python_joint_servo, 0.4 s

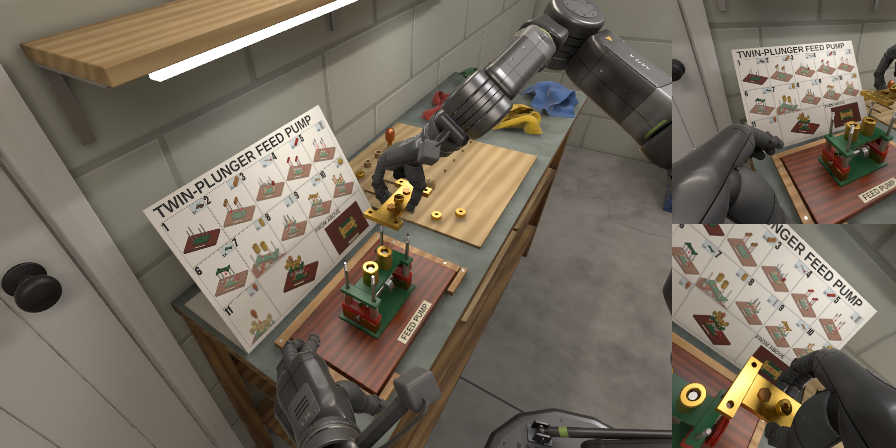R joints 130 45 -108 117 75 -84 91, 505 -191 176, 0 0 -100, 94 -34 0, 32, tips 15 24 124, 24 71 125, 7 71 125, -10 43 56, -22 42 51. L joints 83 60 -67 106 105 -45 20, 519 138 153, -13 -60 -79, -89 43 -18, 96, tips 15 12 123, 21 -106 124, 4 -106 125, -13 -107 122, -28 -104 102. Torso joints 193. Base. Camera 426 362 610, 26 -71 -65, -96 -28 -8
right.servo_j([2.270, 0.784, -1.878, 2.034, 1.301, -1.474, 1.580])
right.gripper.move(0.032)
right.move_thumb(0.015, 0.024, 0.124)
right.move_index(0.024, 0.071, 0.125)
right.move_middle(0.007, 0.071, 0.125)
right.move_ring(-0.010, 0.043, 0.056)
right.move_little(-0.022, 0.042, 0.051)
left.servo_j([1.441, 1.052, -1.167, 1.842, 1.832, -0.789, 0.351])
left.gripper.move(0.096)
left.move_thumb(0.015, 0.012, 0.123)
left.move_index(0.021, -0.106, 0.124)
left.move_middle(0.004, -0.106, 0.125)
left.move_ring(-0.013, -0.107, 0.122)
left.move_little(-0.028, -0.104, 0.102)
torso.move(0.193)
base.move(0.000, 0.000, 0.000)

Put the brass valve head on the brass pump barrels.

right.servo_j([2.252, 0.474, -1.812, 1.854, 1.380, -1.526, 1.693])
right.gripper.move(0.017)
right.move_thumb(0.018, 0.049, 0.116)
right.move_index(0.022, 0.057, 0.122)
right.move_middle(0.006, 0.059, 0.121)
right.move_ring(-0.011, 0.042, 0.056)
right.move_little(-0.022, 0.042, 0.050)
left.servo_j([1.439, 1.053, -1.167, 1.842, 1.832, -0.787, 0.350])
